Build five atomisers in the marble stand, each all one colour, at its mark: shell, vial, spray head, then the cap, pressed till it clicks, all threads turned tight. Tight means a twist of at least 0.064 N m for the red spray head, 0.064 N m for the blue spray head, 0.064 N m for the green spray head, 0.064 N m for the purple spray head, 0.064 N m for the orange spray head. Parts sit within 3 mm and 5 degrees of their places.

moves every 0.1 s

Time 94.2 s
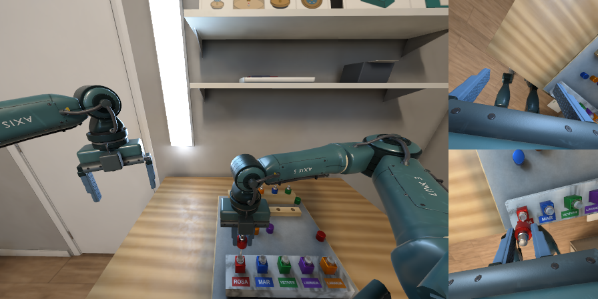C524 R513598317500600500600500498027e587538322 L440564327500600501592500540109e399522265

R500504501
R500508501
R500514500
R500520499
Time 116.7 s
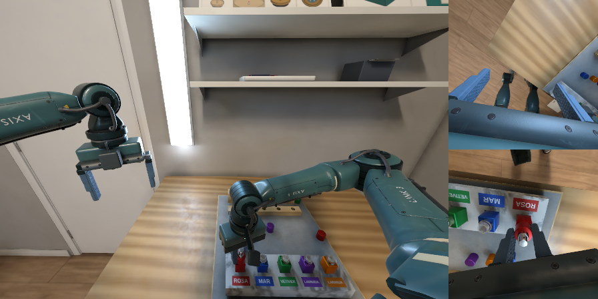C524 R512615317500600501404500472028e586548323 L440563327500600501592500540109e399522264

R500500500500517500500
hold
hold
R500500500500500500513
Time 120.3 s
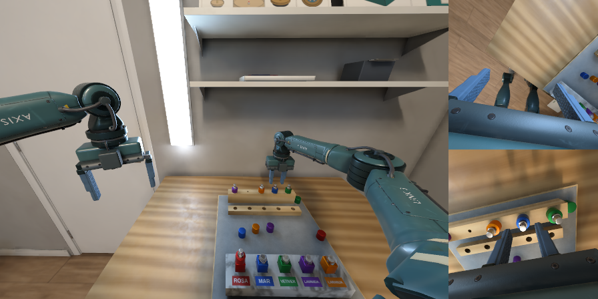C524 R563607394499600500600501498040e587548323 L440563327500600501592500540109e399522264

R500506500
R500513500
R500520500
R500523499
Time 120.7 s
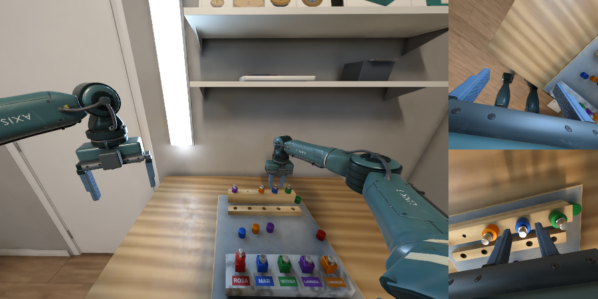C524 R563614394499600500600501498040e586550323 L440563327500600501592500540109e399522264

R500519500
R500512500
R500505500
hold
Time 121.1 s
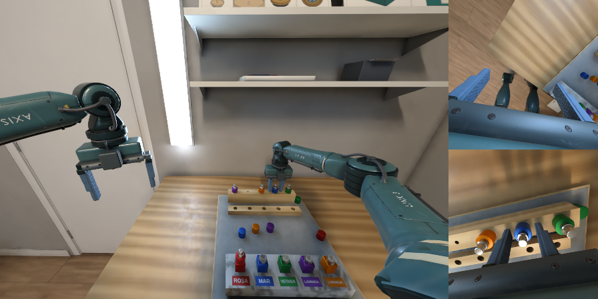C524 R563618394499600500600501498040e586552323 L440563327500600501592500540109e399522264

hold
R500500500500500500481
hold
hold
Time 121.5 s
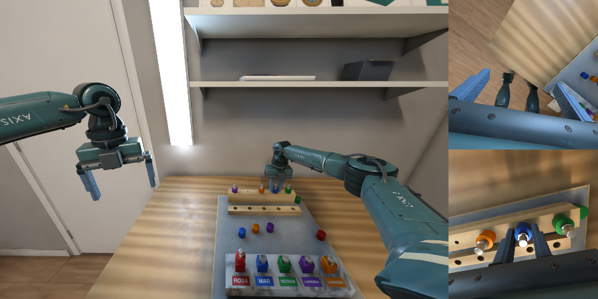C524 R563618394499600501600501498028e586552323 L440563327500600501592500540109e399522264

hold
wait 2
R500494500
R500482500
R500471500
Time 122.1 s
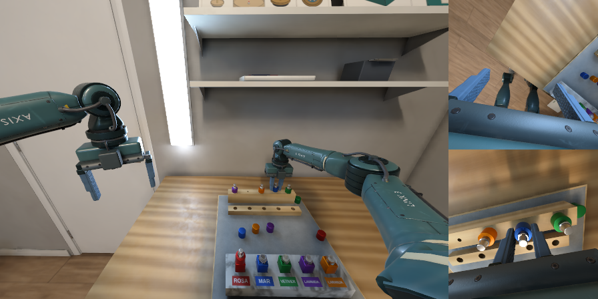C524 R563615394499600501600501498027e586551323 L440563327500600501592500540109e399522264

R500462500
R496465491
R488475474
R483485460
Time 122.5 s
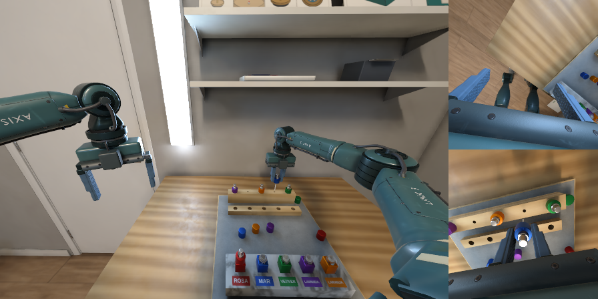C524 R560600389499600501600501498027e592546320 L440563327500600501592500540109e399522264

R481491453
R479495450e523495482
R478497450
R479498450
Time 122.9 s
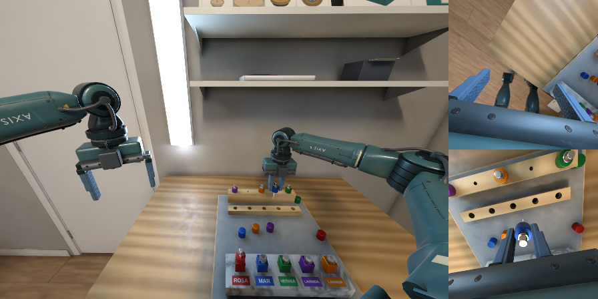C524 R551597368499600501600501498027e602544312 L440563327500600501592500540109e399522264

R479499449
R479500450
R478500450
R478500450
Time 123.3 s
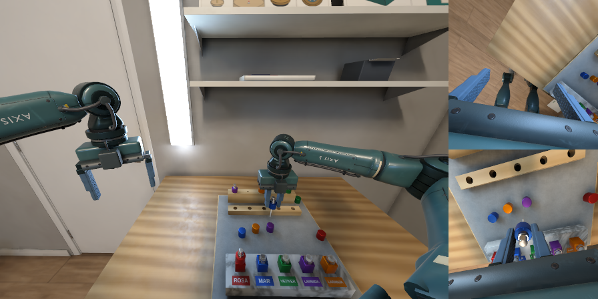C524 R543597349499600501600501498027e607545308 L440563327500600501592500540109e399522264

R479500450
R479500451
R480501454
R484501461
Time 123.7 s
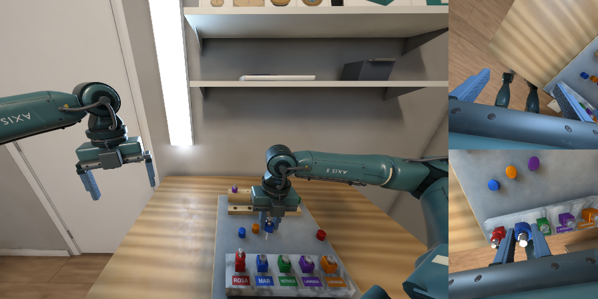C524 R532596325500600501600500498027e606544309 L440563327500600501592500540109e399522264

R488500472
R492500483
R497501493
hold
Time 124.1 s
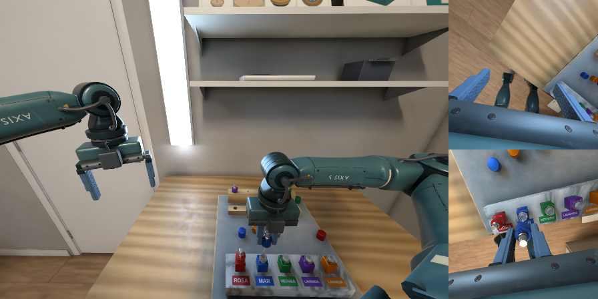C524 R529596317499600501600501498027e604544311 L440563327500600501592500540109e399522264

hold
hold
R500503500e500496500
R500508500
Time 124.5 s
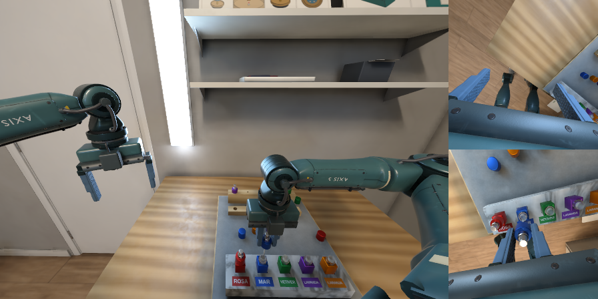C524 R529598317499600500600501498027e604544311 L440564327500600501592500540109e399522264

R500515500
R500521500
R500523500
R500522500
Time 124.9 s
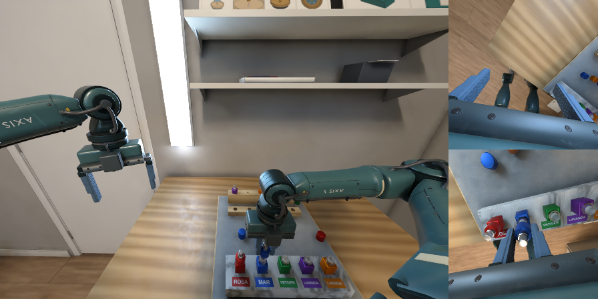C524 R529608317500600500600500498027e603547311 L440564327500600501592500540109e399523264

R500518500
R500514500
R500509500
R500506500
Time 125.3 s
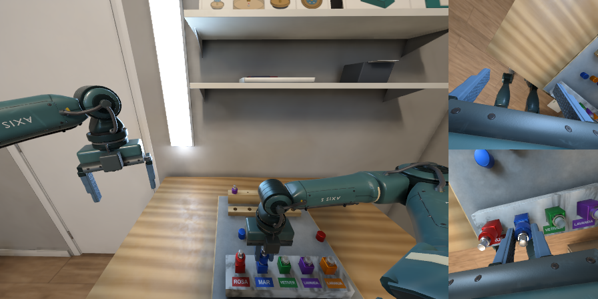C524 R529614317500600500600500498027e603550312 L440564327500600501592500540109e399522264

R500504500
R500503500
hold
R500501500
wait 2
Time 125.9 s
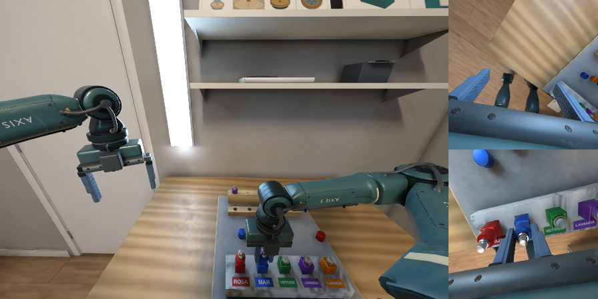C524 R529615317500600501600500498027e603550312 L440564327500600501592500540109e399523265

R500501500500515500500
R500501500500531500500
R500501500500543500500
R500501500500551500500e499499501
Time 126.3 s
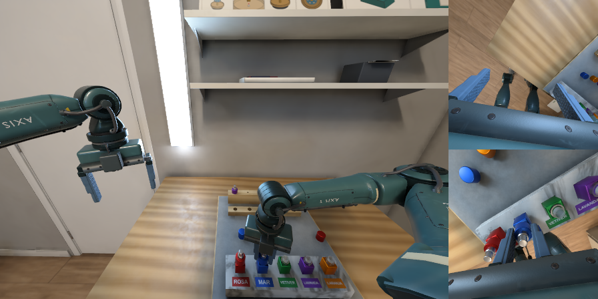C524 R529615317500600501591500458027e603551312 L440564327500600501592500540109e399523265

R500501500500553500500
R500501500500554500500
R500501500500555501500
R500501500500554501500
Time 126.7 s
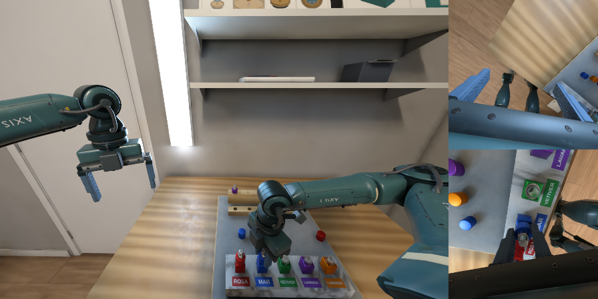C524 R529615317500600500531500405027e603551312 L440564327500600501592500540109e399522265

R500501500500554500500e501500500
R500501500500554500500
R500501500500554500500
R500501500500554500500
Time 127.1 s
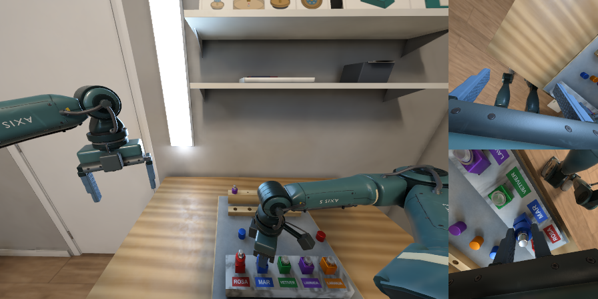C524 R529615317500600501452500412027e603552312 L440564327500600501592500540109e399522265

R500501500500554500500e501500500
R500501500500554500500
R500501500500553500500
R500501500500553500500
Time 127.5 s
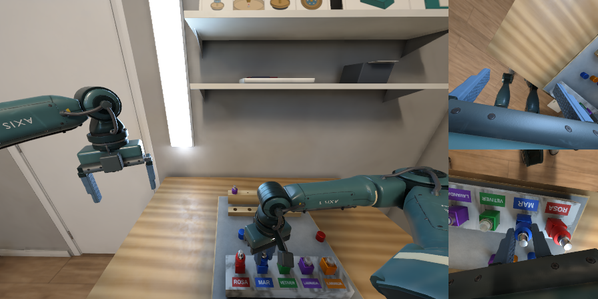C524 R529615317500600501403500476027e603552312 L440565327500600501592500540109e399523265

R500501500500554500500e501500500
R500501500500554500500
R499501500500554500500
R499501500500554501500e500499500
